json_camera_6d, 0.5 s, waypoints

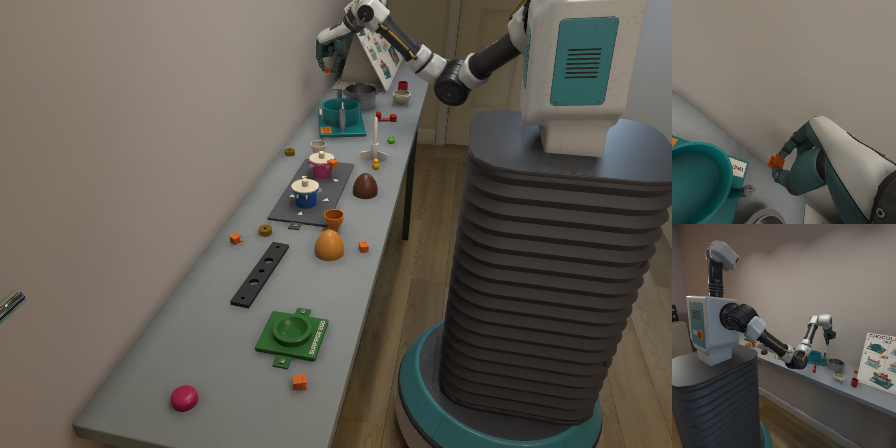R -24 -462 1549, -8 75 66, -98 -18 8, 5, tips 15 32 124, 16 58 125, 7 45 63, -10 43 56, -22 42 51. Base. Camera 1403, 0 -84 -55
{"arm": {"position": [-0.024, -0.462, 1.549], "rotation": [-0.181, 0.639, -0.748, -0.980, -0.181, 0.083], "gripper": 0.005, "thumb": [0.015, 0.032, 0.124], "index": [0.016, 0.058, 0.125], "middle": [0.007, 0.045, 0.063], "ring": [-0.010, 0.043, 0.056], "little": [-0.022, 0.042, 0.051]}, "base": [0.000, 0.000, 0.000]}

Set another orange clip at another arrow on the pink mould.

{"arm": {"position": [-0.027, -0.462, 1.534], "rotation": [-0.180, 0.633, -0.753, -0.981, -0.174, 0.089], "gripper": 0.000, "thumb": [0.017, 0.046, 0.120], "index": [0.018, 0.045, 0.120], "middle": [0.007, 0.045, 0.063], "ring": [-0.010, 0.041, 0.057], "little": [-0.021, 0.041, 0.052]}, "base": [0.000, 0.000, 0.000]}
